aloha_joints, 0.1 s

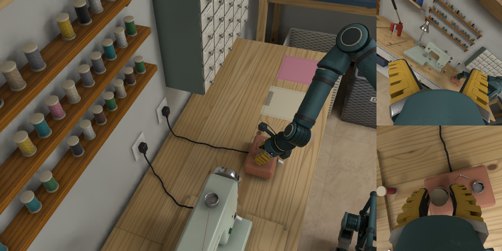R joints -29 -64 -110 131 32 -54 108, 15 -618 104, -5 -56 -83, -100 9 0, 41. L joints 7 7 1 131 78 68 66, 432 68 506, 21 -98 -7, -88 -22 41, 87. Torso joints 192. Camera 839 -479 1172, -60 -31 -74, -39 92 -7
[0.120, 0.119, 0.014, 2.290, 1.370, 1.188, 1.146, 1.00, -0.498, -1.115, -1.922, 2.286, 0.564, -0.941, 1.885, 0.47, 0.192]

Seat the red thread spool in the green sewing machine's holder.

[0.120, 0.120, 0.014, 2.290, 1.370, 1.188, 1.146, 1.00, -0.498, -1.115, -1.922, 2.286, 0.565, -0.941, 1.885, 0.45, 0.192]
